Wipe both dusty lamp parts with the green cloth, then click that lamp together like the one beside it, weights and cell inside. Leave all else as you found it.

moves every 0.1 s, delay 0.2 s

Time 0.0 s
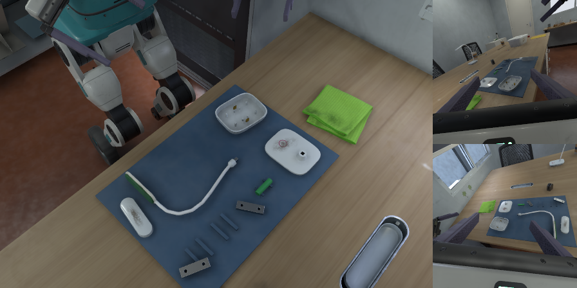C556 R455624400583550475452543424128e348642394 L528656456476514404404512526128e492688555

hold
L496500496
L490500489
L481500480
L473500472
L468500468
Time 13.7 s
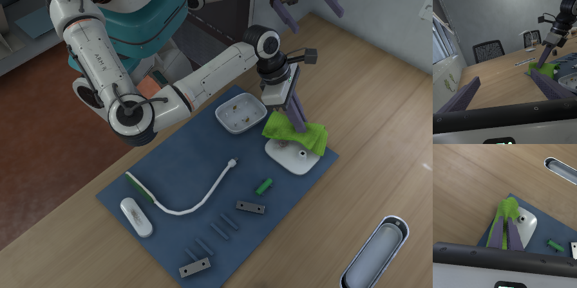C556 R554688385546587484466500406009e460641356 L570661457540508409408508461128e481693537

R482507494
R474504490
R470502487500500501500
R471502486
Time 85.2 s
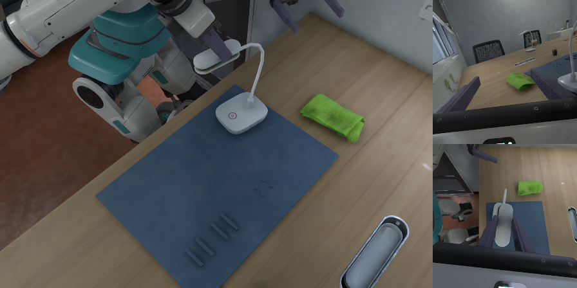C556 R502630394541587529558500419035e410597345 L570661457540507409408508461128e481693537

R500511500
R500511500
R500515500
R500519500
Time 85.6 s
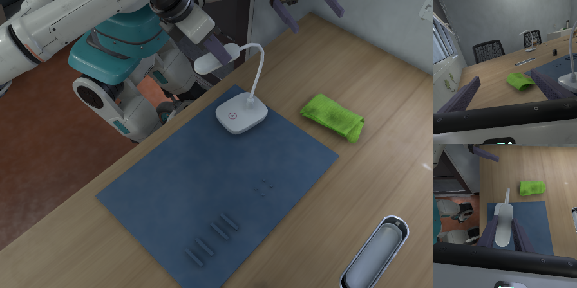C556 R502633395541586529558500419035e409599345 L570661457540507409408508461128e481693537

R500519500
hold
R501518500499500503500
hold
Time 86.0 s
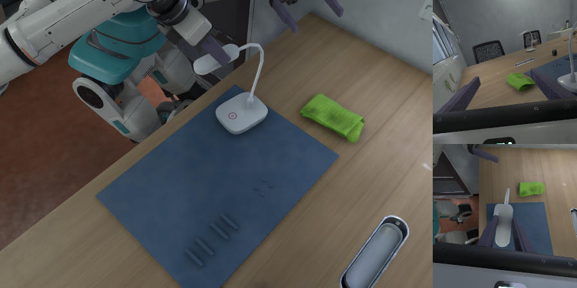C556 R502634395543585530558499419035e408600345 L570661457540507409408508461128e481693537

R501516500
R500509500
R499502499499500503513
R498501500
hold
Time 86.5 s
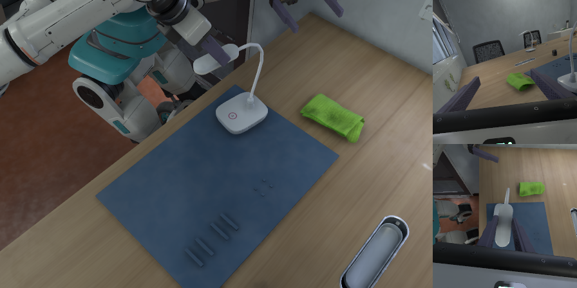C556 R502634395542586530558499419035e409599345 L570661457540507409408508461128e481693537

R499501500
R500498499
R500491499
R499484499500500500522
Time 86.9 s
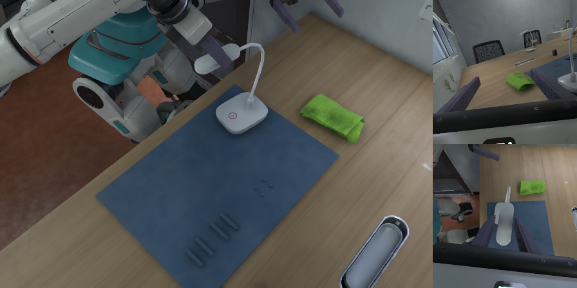C556 R502634395541586529558500419048e409599345 L570661457540507409408508461128e481693537

R493480496
R486479491
R475484483
R467490477
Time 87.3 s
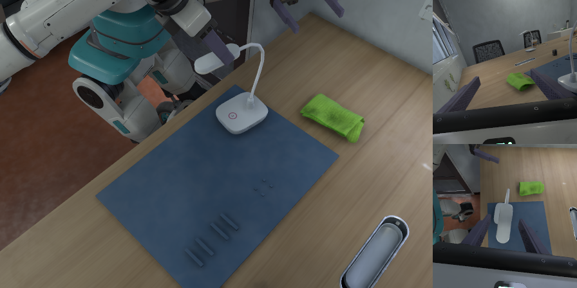C556 R499627394541586529558500419070e408598346 L570661457540507409408508461128e481693537

R464494475
R465495477
R473496482
R482498488
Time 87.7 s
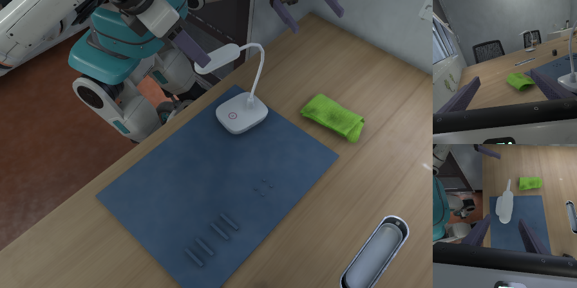C556 R486622384542586529558500419070e397608347 L570661457540507408408508461128e481693537

R491499494
hold
hold
hold
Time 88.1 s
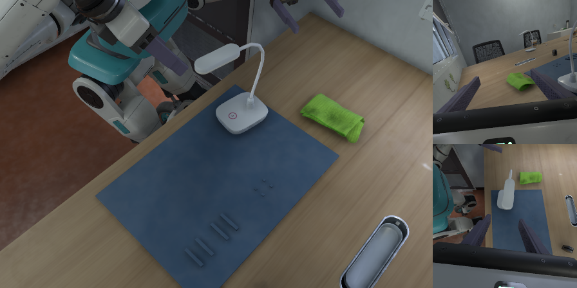C556 R479621380541586529558500419070e394611348 L570661457540507409408508461128e481693537

hold
hold
hold
hold
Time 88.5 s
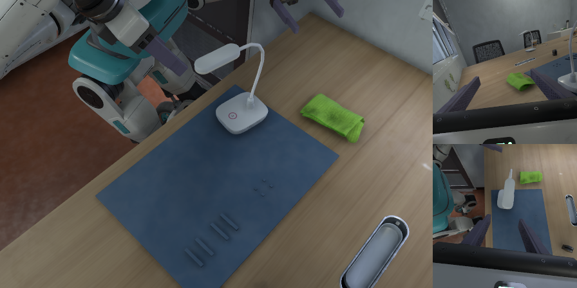C556 R479621380541586529558500419070e394611348 L570661457540507409408508461128e481693537

hold
hold
hold
hold
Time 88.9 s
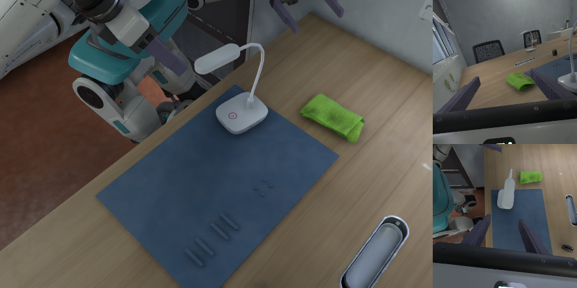C556 R479621380541587529558500419070e394611348 L570661457540507409408508461128e481693537

hold
hold
hold
hold
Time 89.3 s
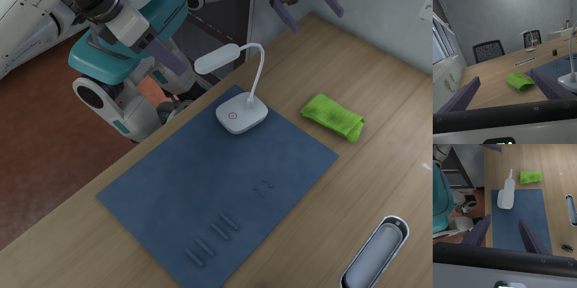C556 R479621380541587529558500419070e394611348 L570661457540507409408508461128e481693537

done
